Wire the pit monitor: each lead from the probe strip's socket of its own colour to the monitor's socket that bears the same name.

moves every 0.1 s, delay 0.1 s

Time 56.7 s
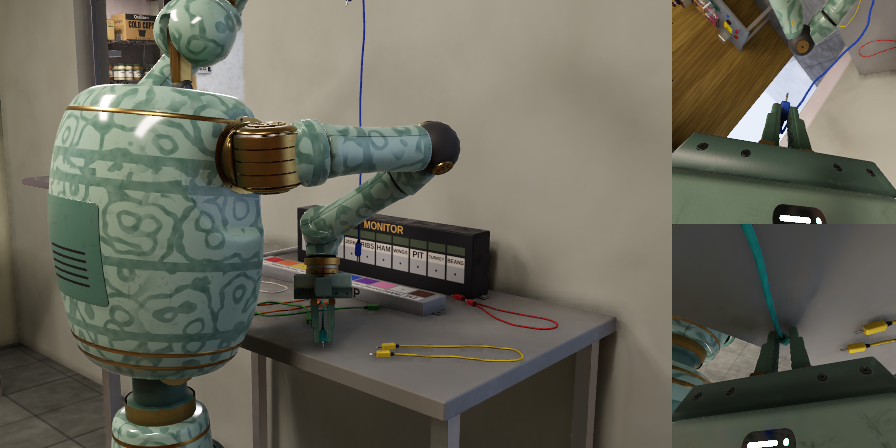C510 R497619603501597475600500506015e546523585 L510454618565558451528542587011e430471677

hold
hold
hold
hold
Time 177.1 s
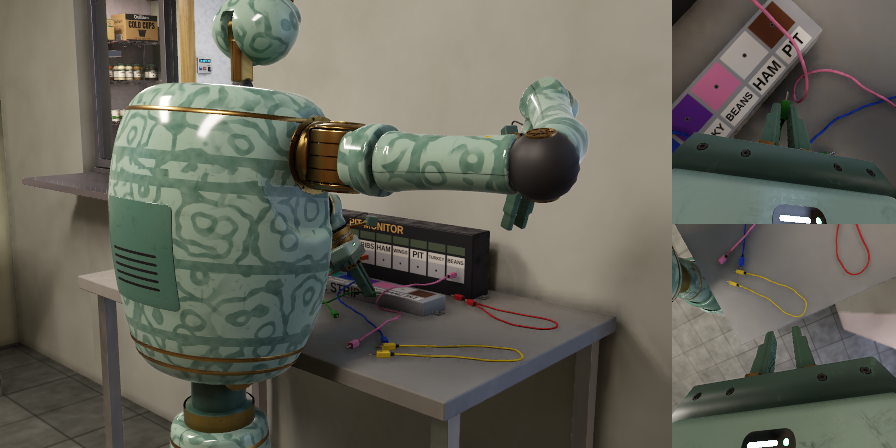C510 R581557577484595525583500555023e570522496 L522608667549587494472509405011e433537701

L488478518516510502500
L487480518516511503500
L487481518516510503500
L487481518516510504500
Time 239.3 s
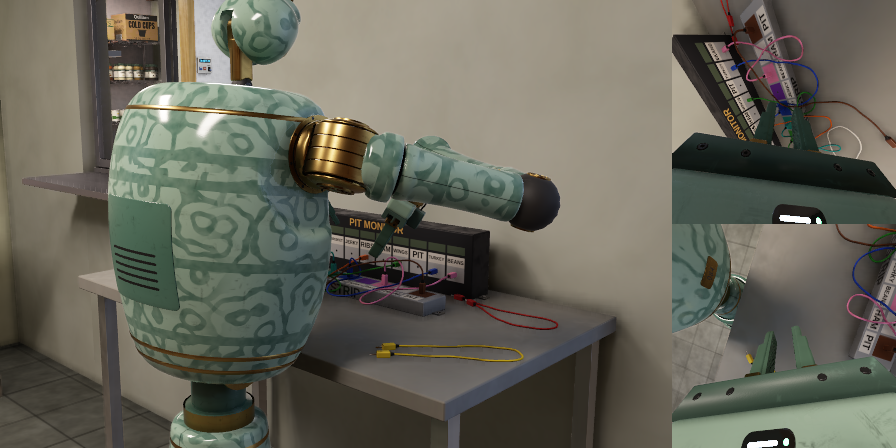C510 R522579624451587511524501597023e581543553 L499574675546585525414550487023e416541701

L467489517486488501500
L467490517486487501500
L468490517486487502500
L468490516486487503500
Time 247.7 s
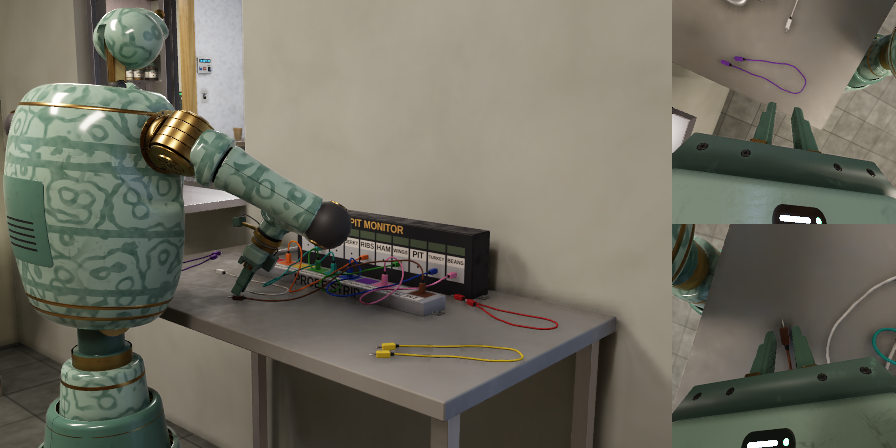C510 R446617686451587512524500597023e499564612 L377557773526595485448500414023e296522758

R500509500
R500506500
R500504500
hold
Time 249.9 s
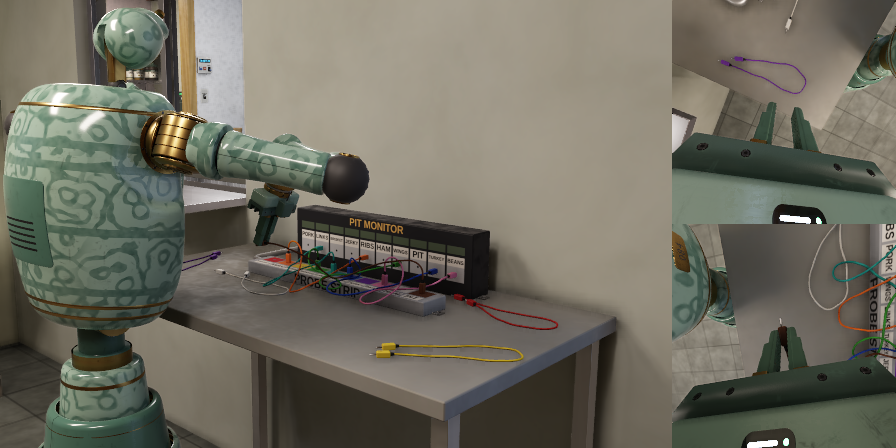C510 R465582673471594519567506574011e507536595 L377557773526595485448500414023e296522758

R542491481497518496500
R544495481497519496500
R545497481498519496500
R546498481499518496500
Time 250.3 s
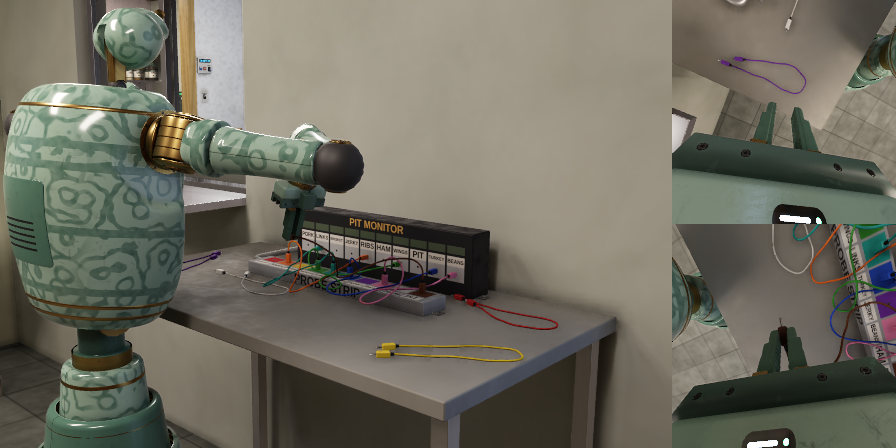C510 R481580666480596522583504555011e504532584 L377557773526595485448500414023e296522758

R546498481499518496500
R545498483500519496500
R543499491501519496500
R541499501501519497500
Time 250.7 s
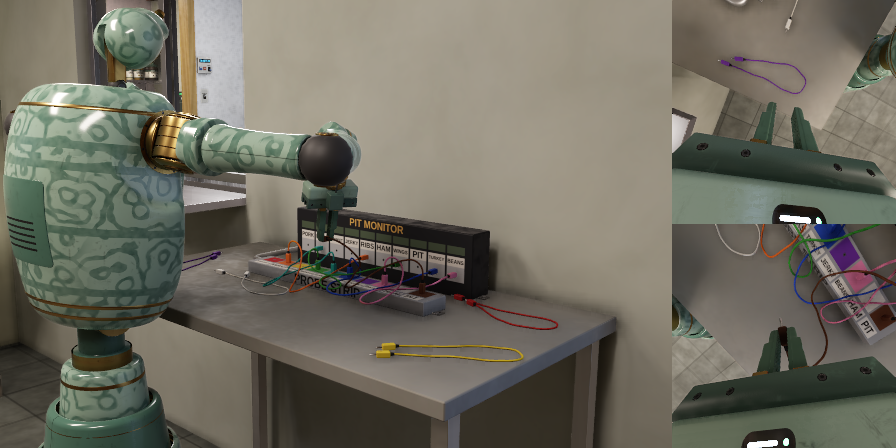C510 R503579658493596526596499527011e499527572 L377557773526595485448500414023e296522758

R538500514501519497500
R534501524502519497500
R532502533503518497500
R531502538503518497500
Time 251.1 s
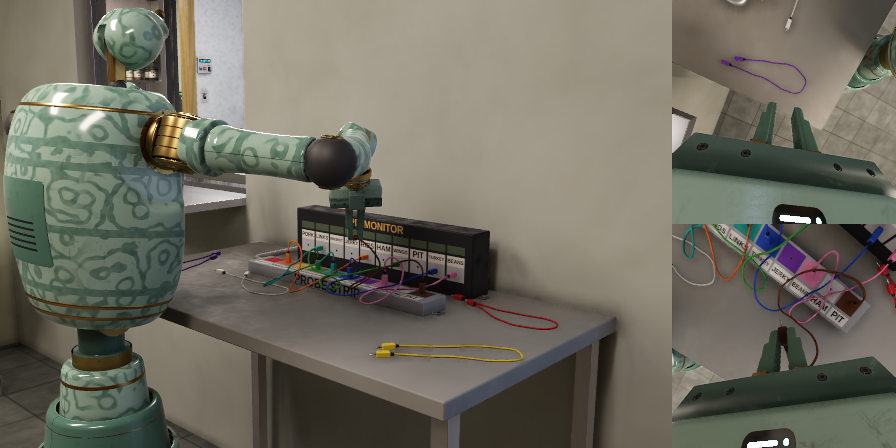C510 R518579667504596529600496499011e503530580 L377557773526595485448500414023e296522758

R530502541504519497500
R530502541505519497500
R530501541505518497500
R529502540505518497500
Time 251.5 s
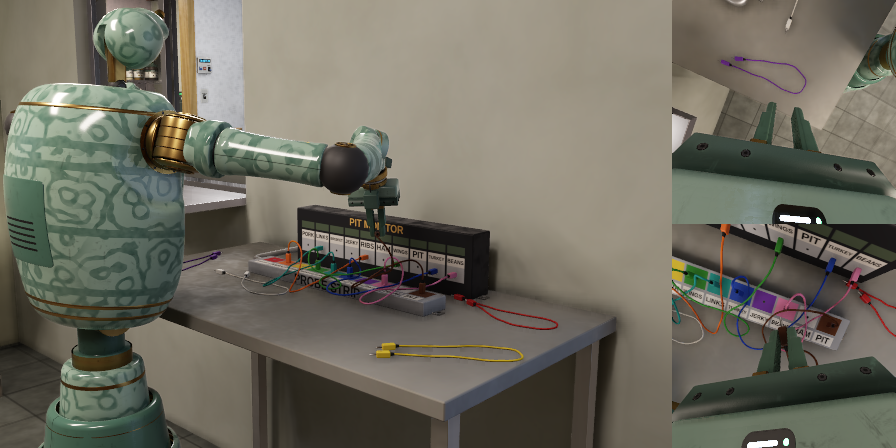C510 R530580682514594531597494475011e507533592 L377557773526595485448500414023e296522758

R527507538506518497500
R524513534507518497500e502508529
R520522527508517498500
R516529521508517498500
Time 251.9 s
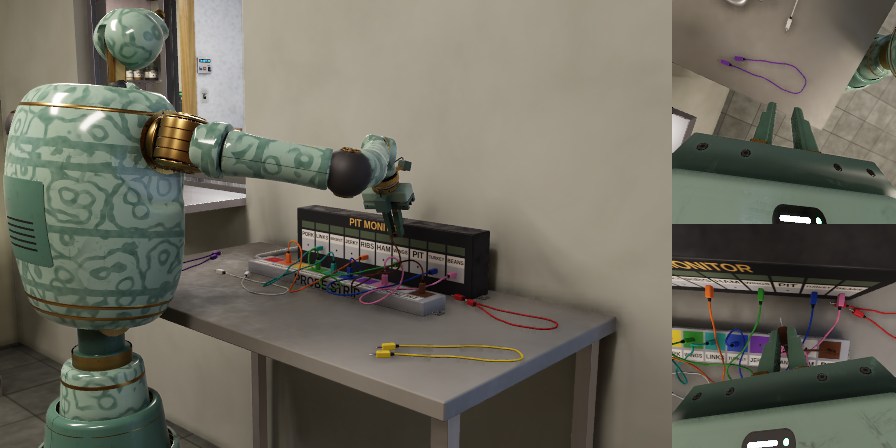C510 R542584696525591534586495450011e509537607 L377557773526595485448500414023e296523758

R511534515507515498500
R508534511506511499500
R506530508505507499500
R504525507503505499500
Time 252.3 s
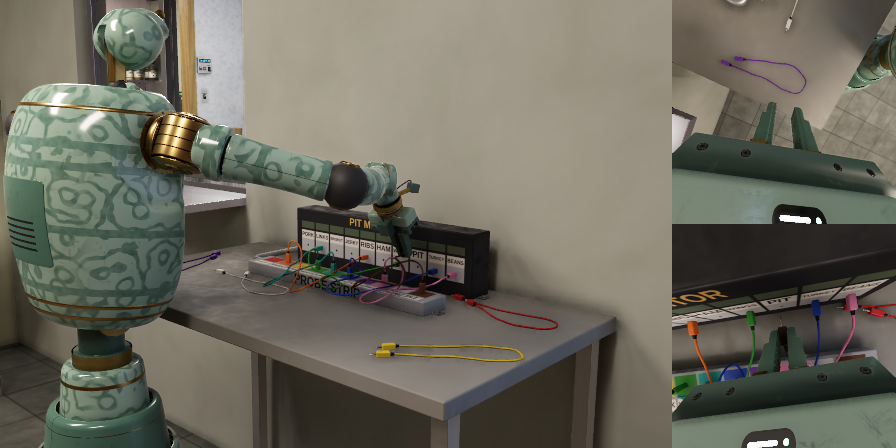C510 R547598702533587536575499433011e508544613 L377557773526595485448500414023e296523758

R503520506502503500500
R502515504
R501508503
hold
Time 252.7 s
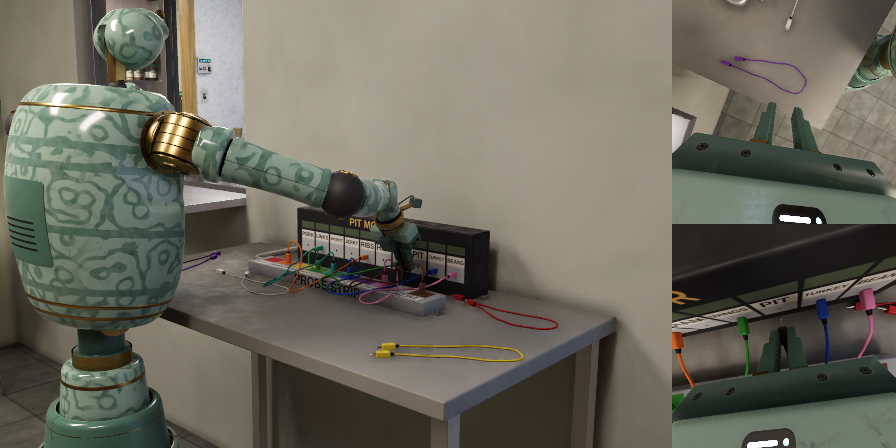C510 R549606704535586537572501431011e506548616 L377557773526595485448500414023e296523758

hold
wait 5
R502500501
R505500503500501499500
R505500504
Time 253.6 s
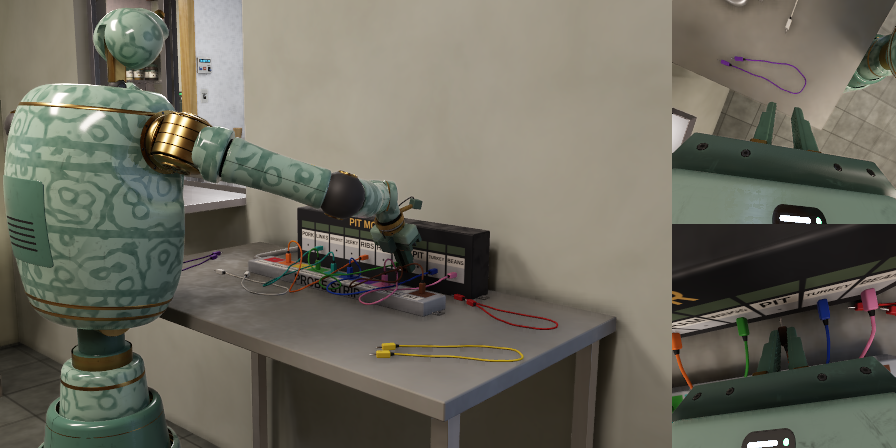C510 R549607704535586537572501431011e506549617 L377557773526595485448500414023e296523758

R504500504
R504499504
R504499504
R503499504
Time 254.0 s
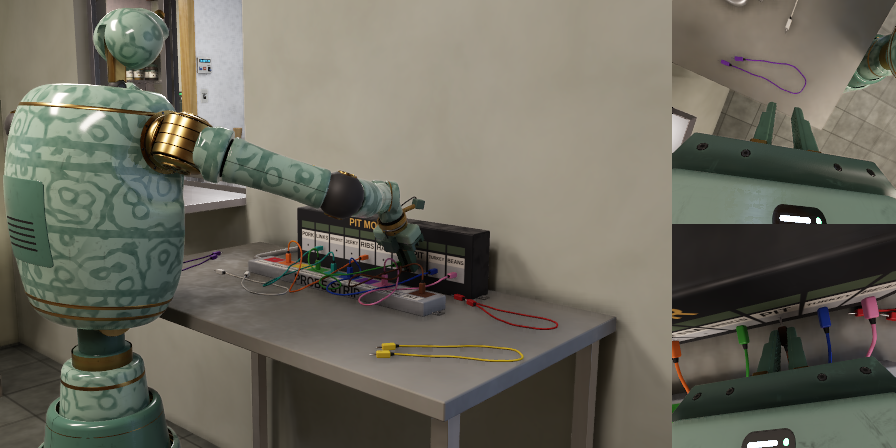C510 R551607706535586536571500430011e506549619 L377557773526595485448500414023e296523758

R503500503
R503500503
hold
hold
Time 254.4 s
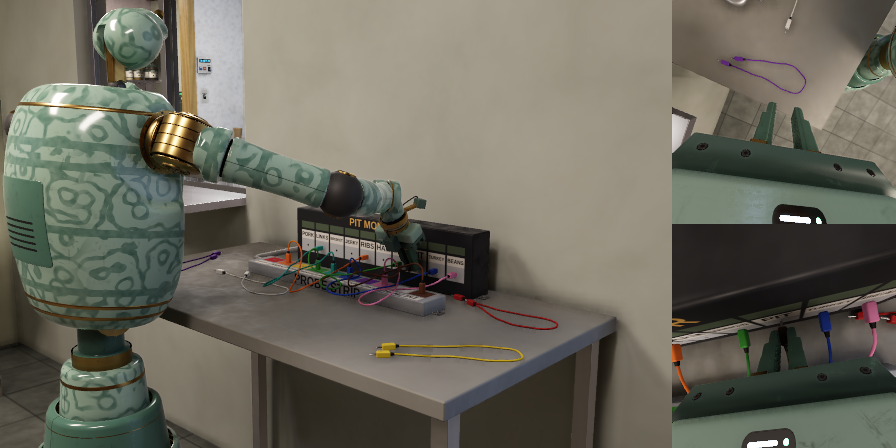C510 R552607707535586536571500430011e506549621 L377557773526595485448500414023e296523758

hold
R504500504501500500500
R507500506
R508500508501500499500
R508500508502500498500
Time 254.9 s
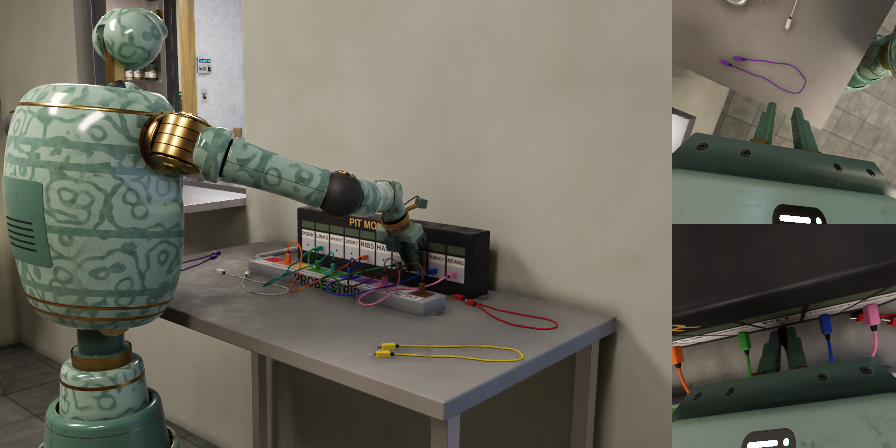C510 R552607708534587536572501430011e505549622 L377557772526595485448501414023e296523758

R507500507
hold
hold
hold
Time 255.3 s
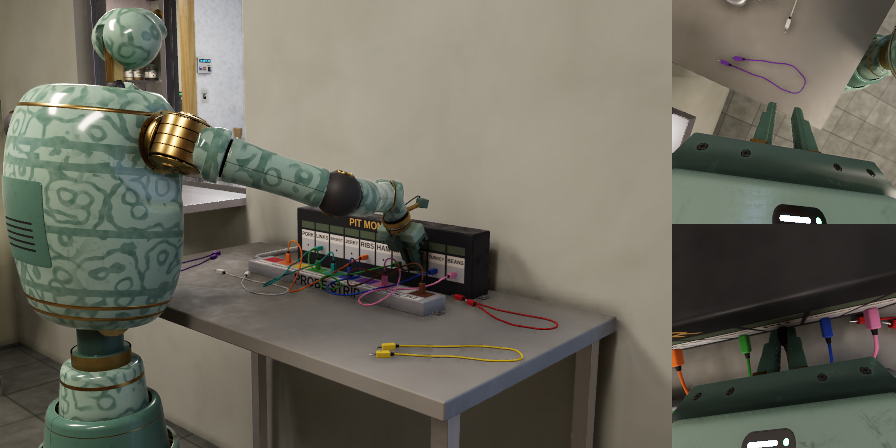C510 R553607708535586536572500430011e505549623 L376557772526595485448501414023e296523758

R504499504
R502499502
R501499501
R500499500502500499512
hold
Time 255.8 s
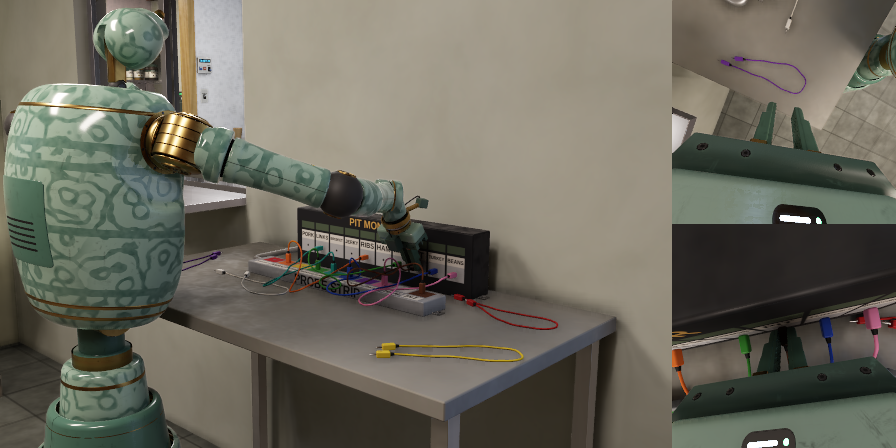C510 R553607708535586537571500430011e505549622 L377557773526595485448500414023e296523758

hold
hold
R499498500
R499493499
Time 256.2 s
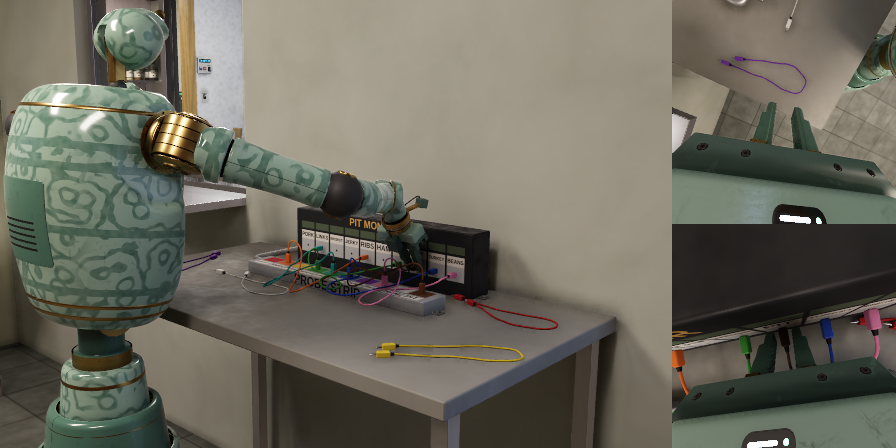C510 R553607709536585538572501430023e505549622 L377557773526595485448500414023e296523758

R498485498
R497473496499499500500
R494462494499497500500e506481489
R489455493499495500500e507477485
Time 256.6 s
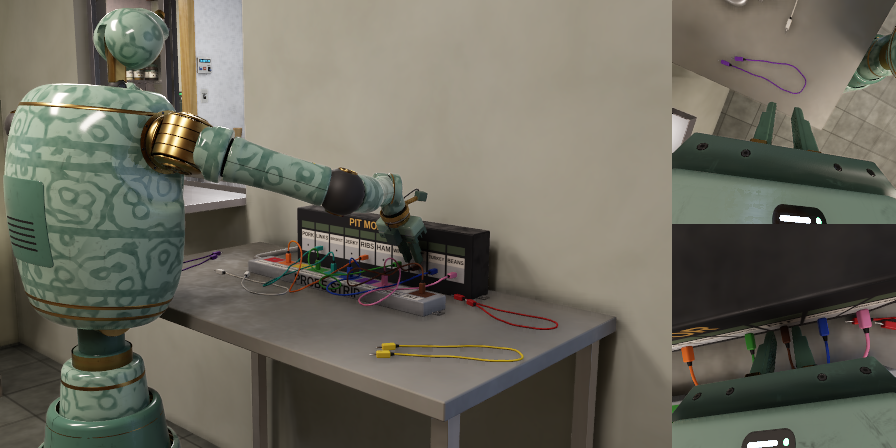C510 R553600708536585538572501430023e506547620 L377557773526595485448500414023e296523758

R482454492499494501500
R469466498499492501500
R456479507498491501500
R449493513498491501500
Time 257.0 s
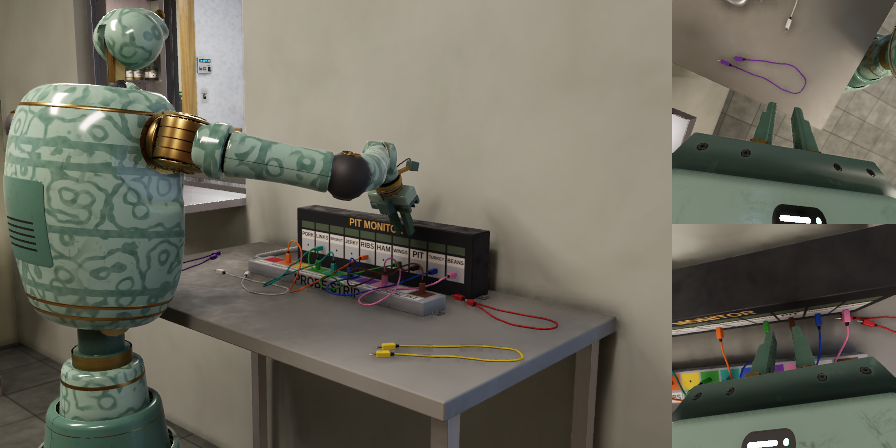C510 R542582706531586540579500439023e509538613 L377557773526595485448500414023e296523758

R448501517499491501500
R448506518499492501500
R447507519499492501500
R447507518500492501500
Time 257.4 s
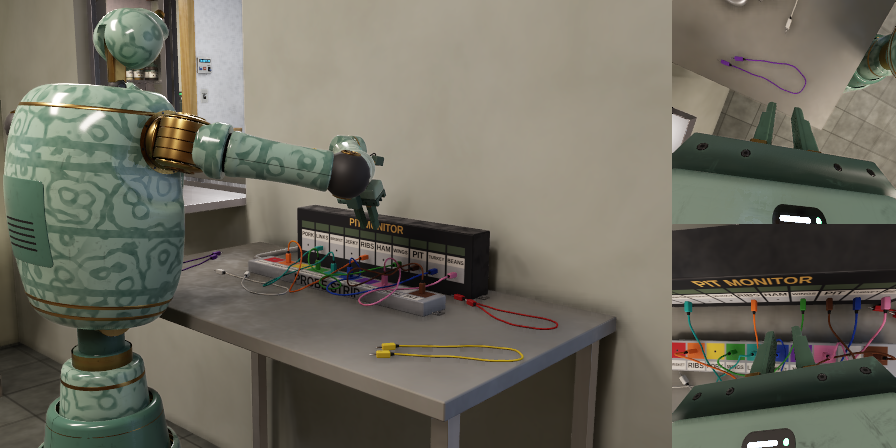C510 R523582712526587542585499448023e509539617 L377557773526595485448500414023e296523758

R448506518500492501500
R449506518500492501500
R448506518500492500500
R448506518500492500500
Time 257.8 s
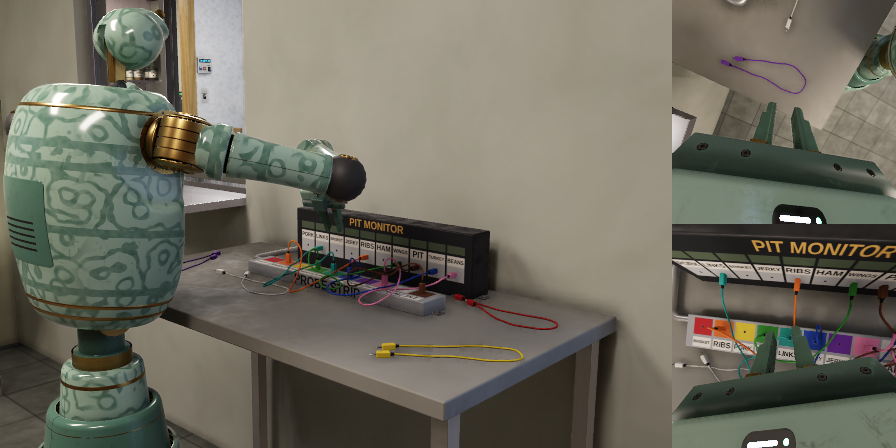C510 R501585721521587544591500458023e507542626 L377557773526595485448500414023e296523758

R449506518500492500500
R449506518500492501500
R449506518500492501500
R449508518500492500500
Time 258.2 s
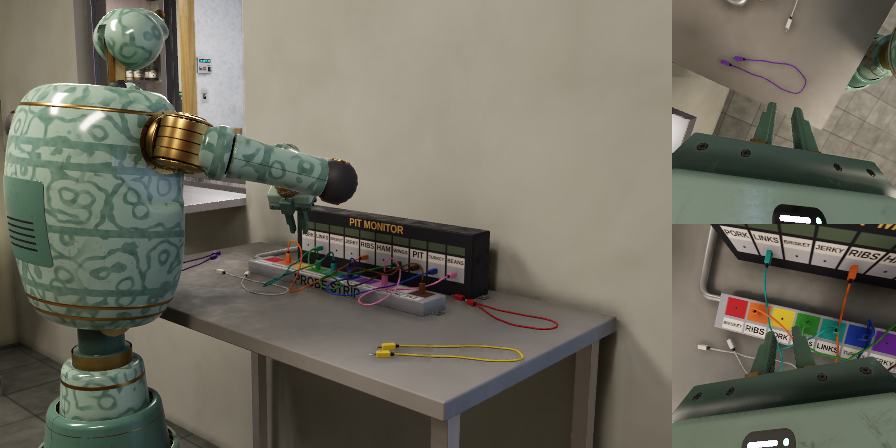C510 R476588730514587546595500470023e501546642 L377557773526595485448500414023e296523758

R450511517501492500500
R453520516501492500500e481512525
R459528514501492500500
R468533511501492500500
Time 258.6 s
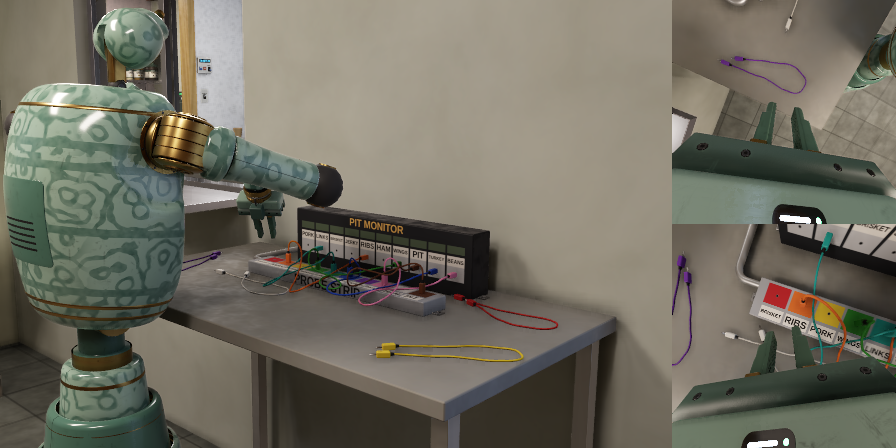C510 R457593737510587548598500480023e495549652 L377557773526595485448500414023e296522758

R477534507501493500500
R485527505501495500500
R491518502501497500500
R496509501501498500500
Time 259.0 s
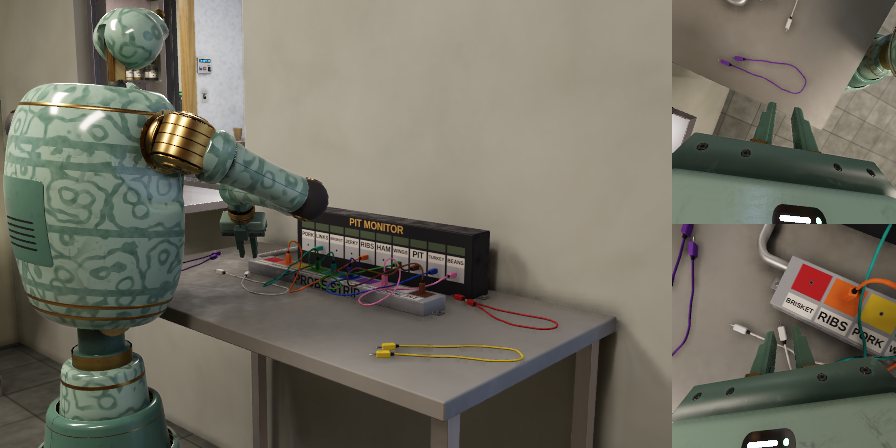C510 R446608741505587550600500490023e487558656 L377557773526595485448500414023e296522758

hold
hold
hold
hold
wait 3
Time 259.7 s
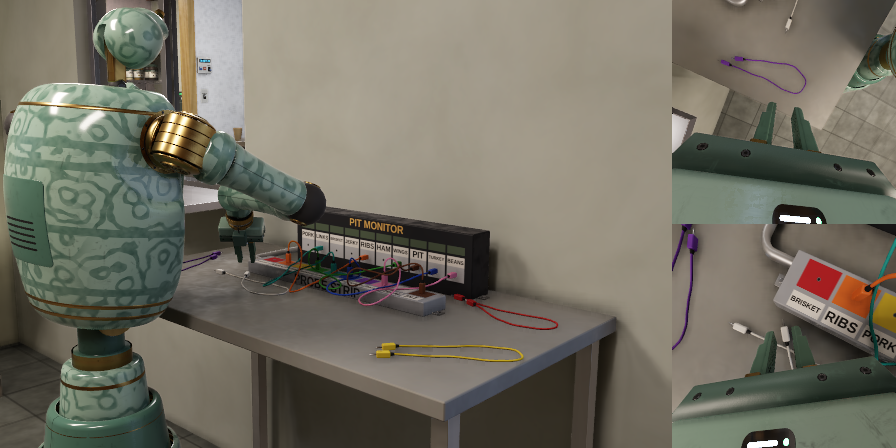C510 R445609741504586550600500491023e487559656 L377557773526595485448500414023e296522758

R500506501500500500496
R500513502
R500517502500500501500
R501517501
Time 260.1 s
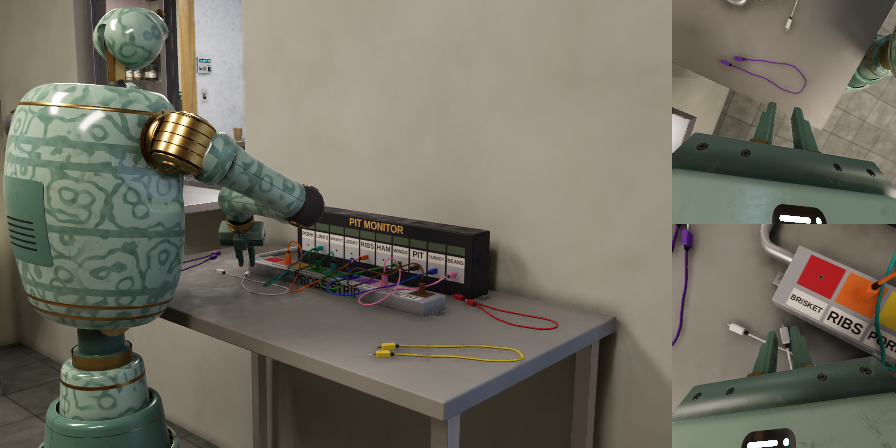C510 R446614742504586550600500491019e486561655 L377557773526595485448500414023e296522758

R500516500
R500513500
R500508499
R500504500
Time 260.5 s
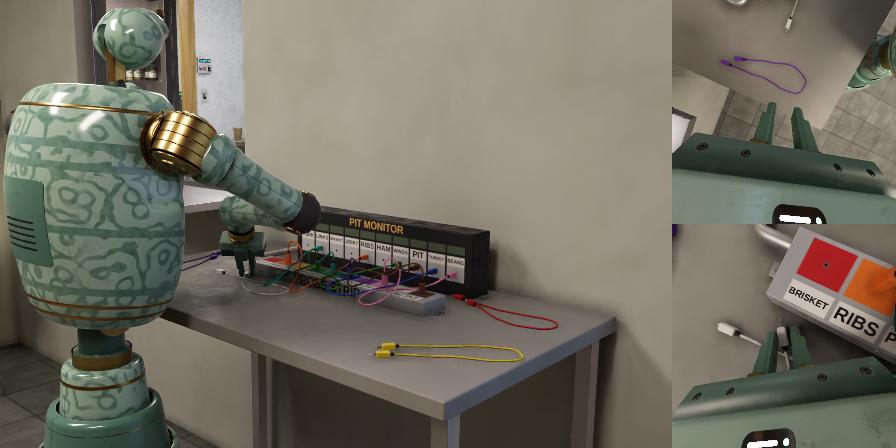C510 R446619742504586550600501491019e484564655 L377557773526595485448500414023e296522758

hold
hold
R500503500500501500481
hold
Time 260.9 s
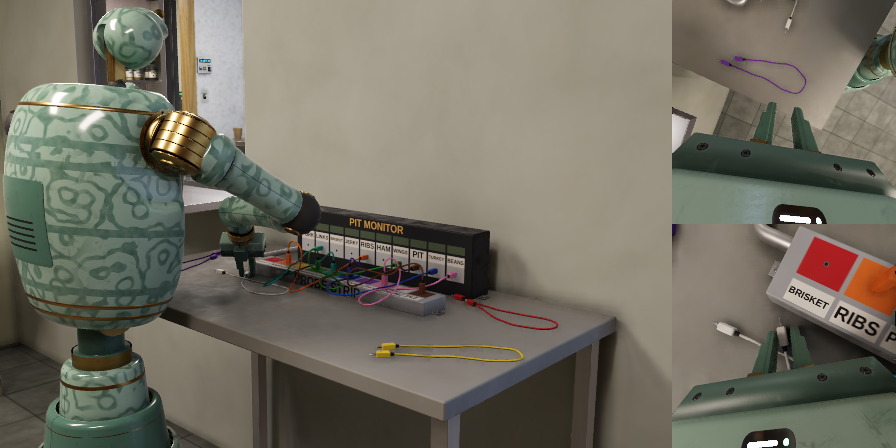C510 R446619742504586551600500491019e484564655 L377557773526595485448500414023e296522758

hold
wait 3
R500496500
R500487498499499501500
R500473492498495500500
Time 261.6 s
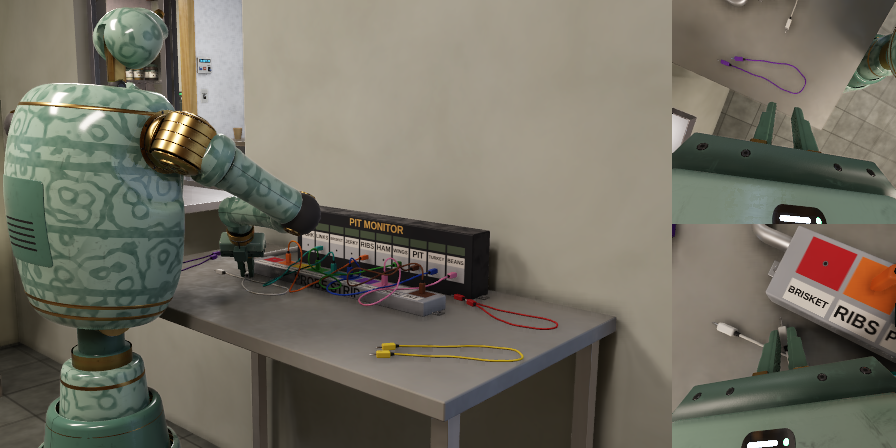C510 R446619742504586551600500491011e484564655 L377557773526595485448500414023e296522758

R499466484497491499500
R499469476495487499500
R499476470494484500500
R498480467494482501500
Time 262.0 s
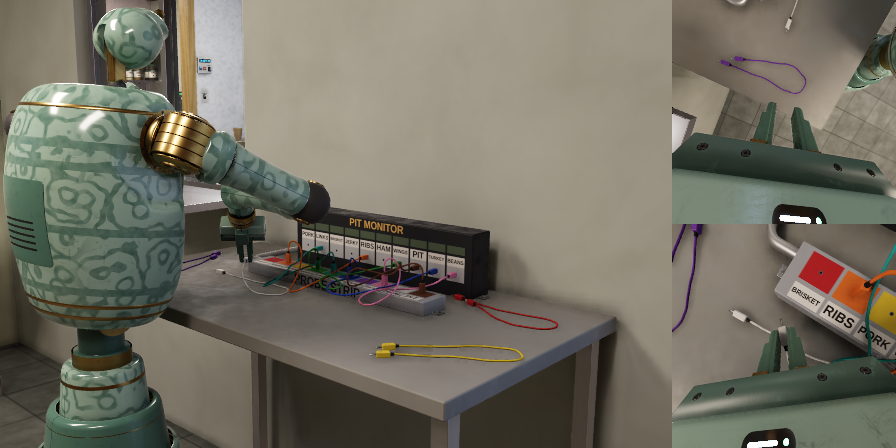C510 R445607736499588547600500503011e490557653 L377557773526595485448500414023e296522758

R498481466494481501500
R498480466495480501500
R498480466496480501500
R499481466496480501500
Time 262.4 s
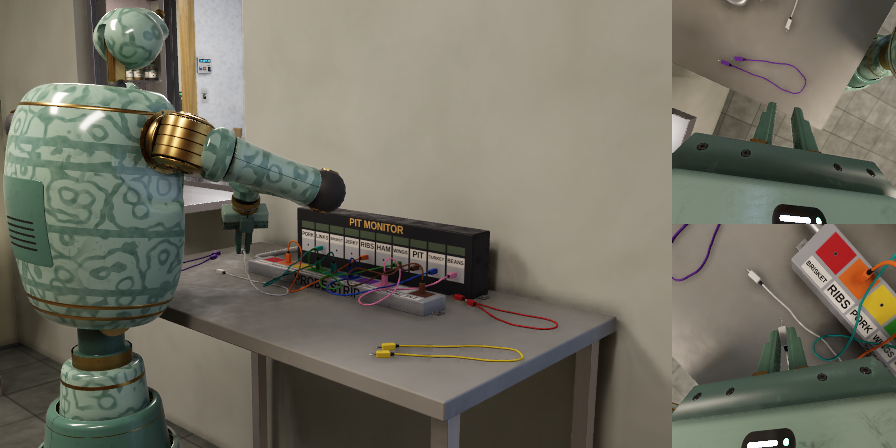C510 R444597720485591538594502533011e500548643 L377557773526595485448500414023e296522758

R501482465497480501500
R505485463498480501500
R509487461499480500500
R513490459500480499500
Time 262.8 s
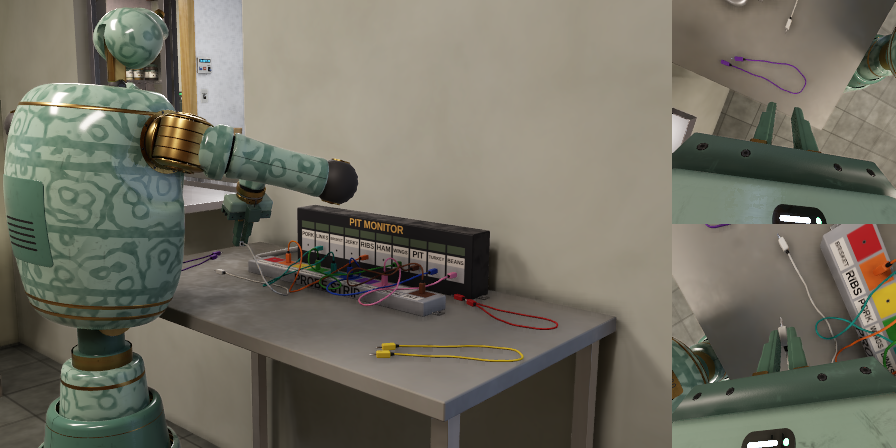C510 R445591707476592530583504555011e504544634 L377557773526595485448500414023e296522758

R517492458501481498500
R521495457502481498500
R523497456503480497500
R525499456503480496500
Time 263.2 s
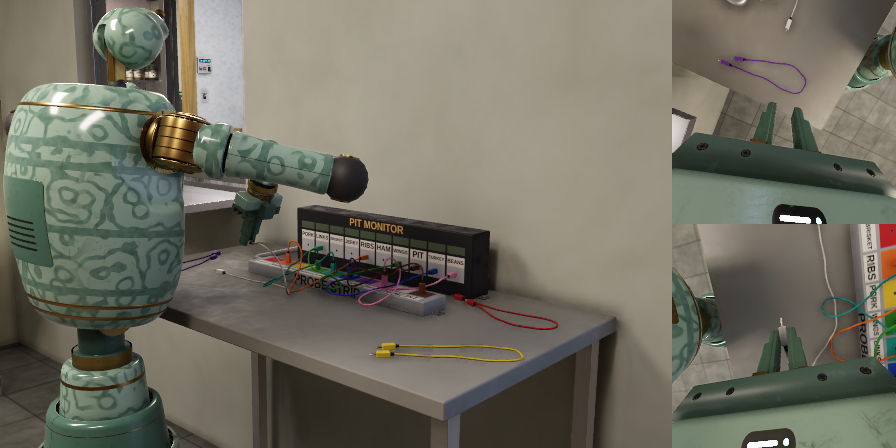C510 R452588690471592525565500576011e508541616 L377557773526595485448500414023e296522758

R525499456503481496500
R525499456503481497500
R526499456504481497500
R526499456504481497500
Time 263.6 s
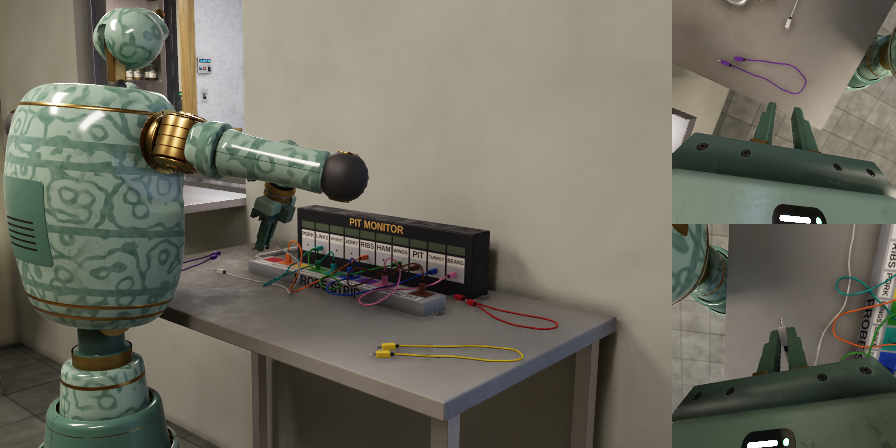C510 R463587671469593521540493591011e506537592 L377557773526595485448500414023e296522758

R526498456503481497500
R526498456503481497500
R526499456504481497500
R525499456504481497500
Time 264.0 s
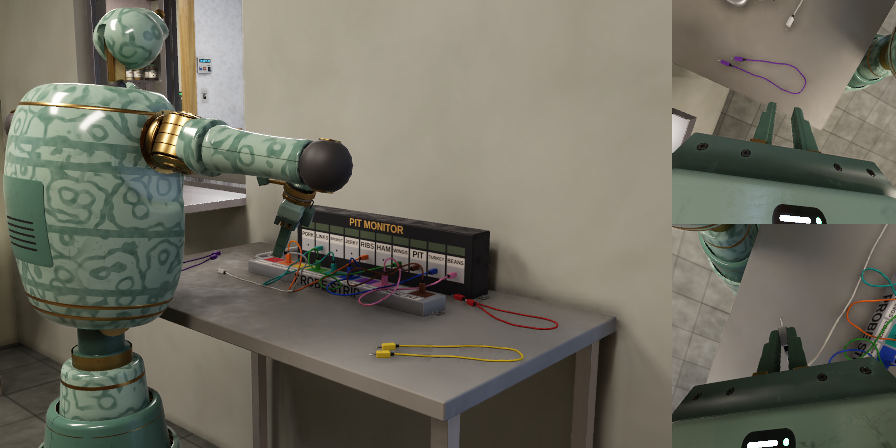C510 R476586650468593517510485598011e495527567 L377557773526595485448500414023e296522758

R525499457504481497500
R526499458504481497500
R526499459504481497500
R527499465505482495500e480491483
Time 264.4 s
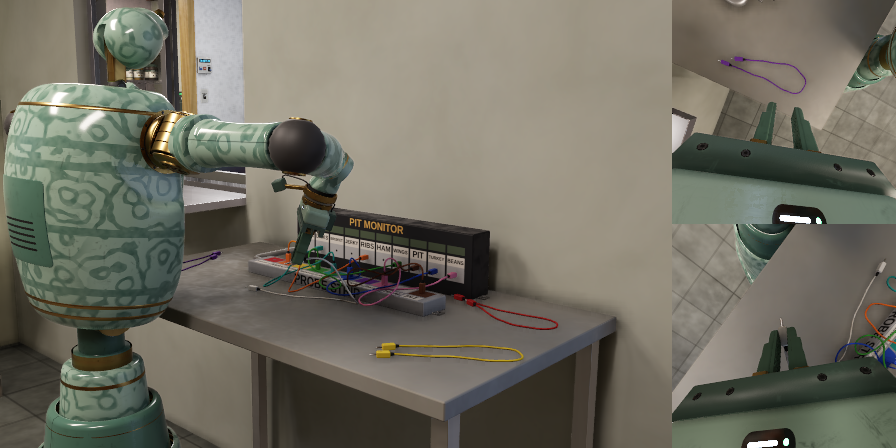C510 R485586634468594515485480597011e487520557 L377557773526595485448500414023e296522758

R527499476506484492500
R526499494508488489500
R524499511509492486500
R523498522510495484500
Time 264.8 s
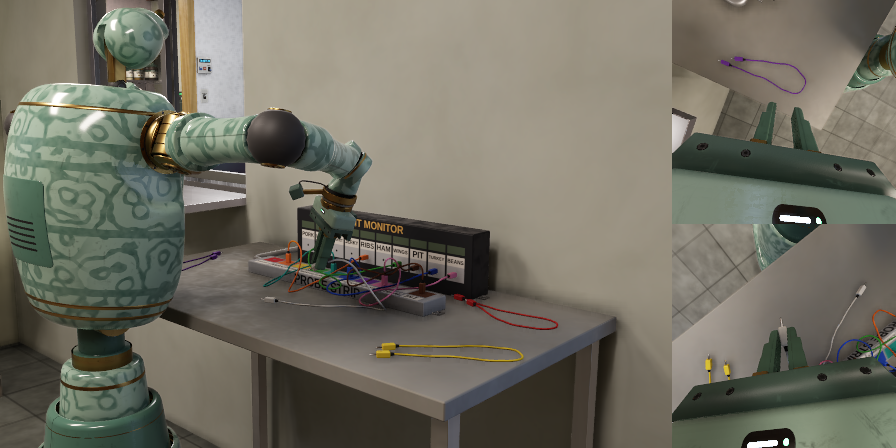C510 R497586624475595516461475589011e480517551 L377557773526595485448500414023e296522758

R522498526510497483500
R521497527510498482500
R521497528510498482500
R521497528510497482500
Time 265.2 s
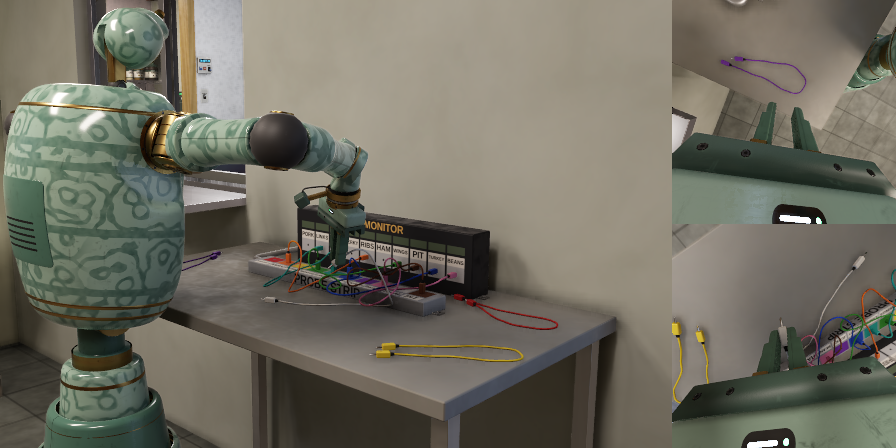C510 R507585635500595530448474582011e482519553 L377557773526595485448500414023e296522758

R521497527510497483500
R520496527510498483500
R520496527510498482500
R520496527509498482500
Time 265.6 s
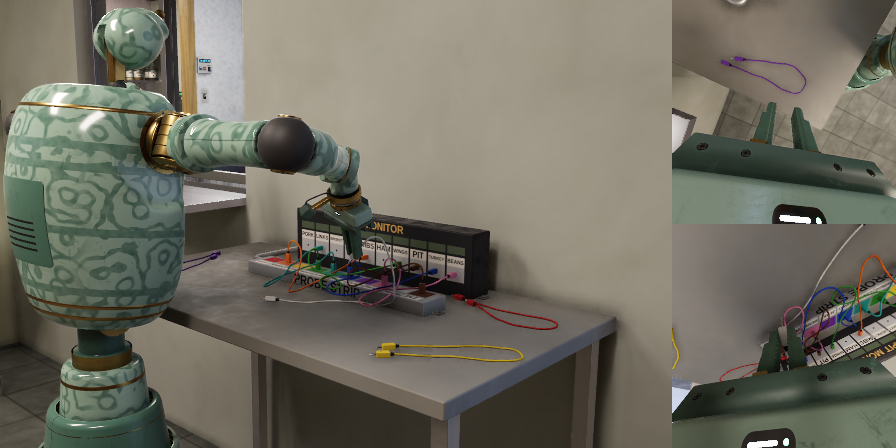C510 R516584645519589541440477577011e484520554 L377557773526595485448500414023e296522758

R520495527509498482500
R521495527509499482500
R520495527508499482500
R520495527508499481500
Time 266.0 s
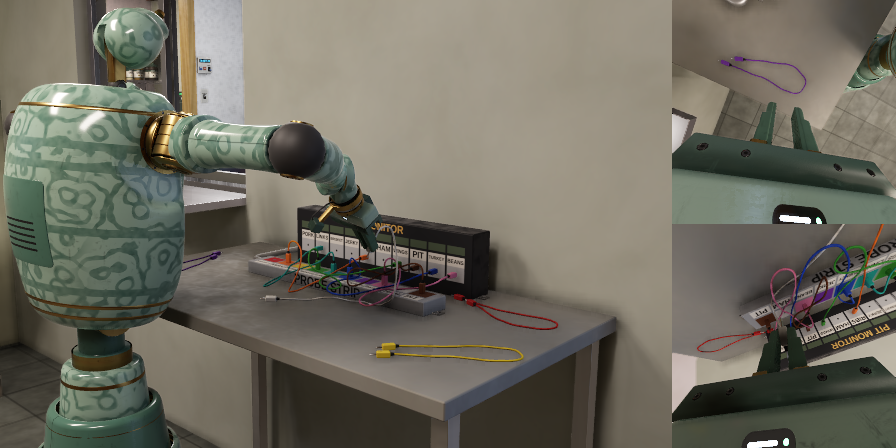C510 R526582657542574553432487572011e490524560 L377557773526595485448500414023e296522758

R520497528508499481500
R522506530508499483500
R524517532507499485500
R522529528504499491500e518520531
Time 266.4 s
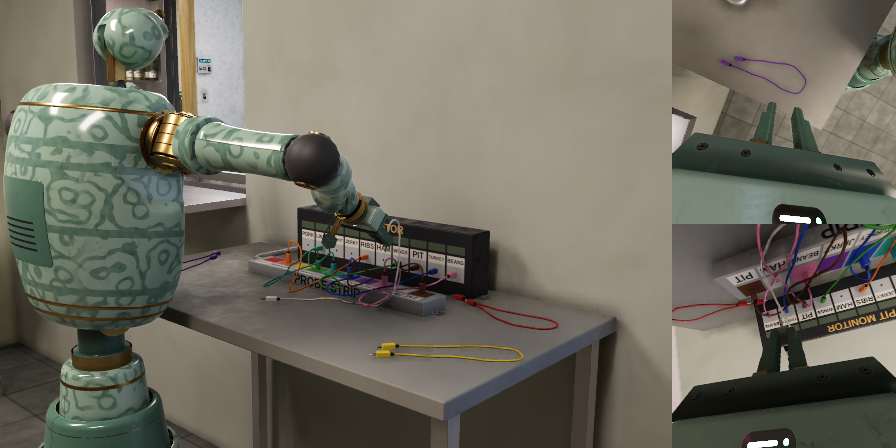C510 R534582668557557560429497571011e495528566 L377557773526595485448500414023e296522758

R517535522502500496500
R512532515
R506528509
R503522505
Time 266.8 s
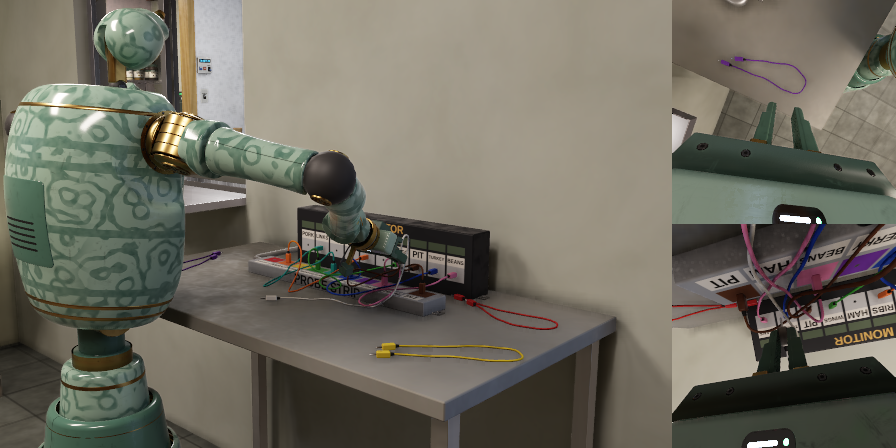C510 R542595677561550562429501570011e501537578 L377557773526595485448500414023e296523758

R501518502
R500510501
hold
hold
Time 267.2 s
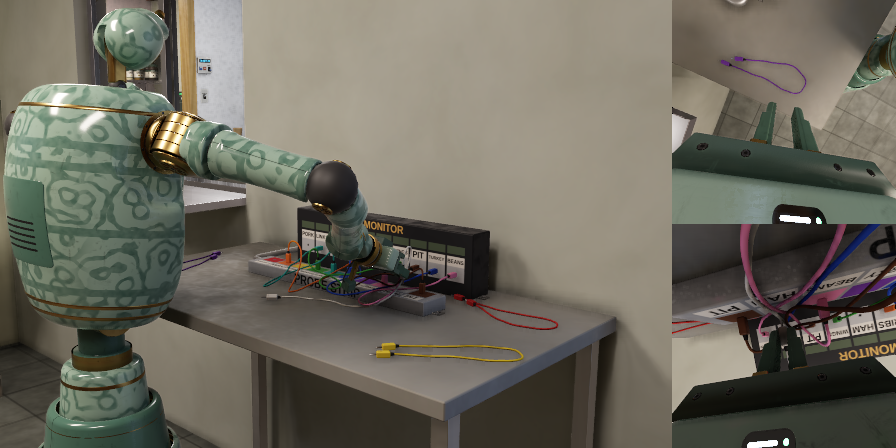C510 R544603679561550562429500570011e502541581 L377557773526595485448500414023e296523758

hold
hold
hold
hold
R494502501
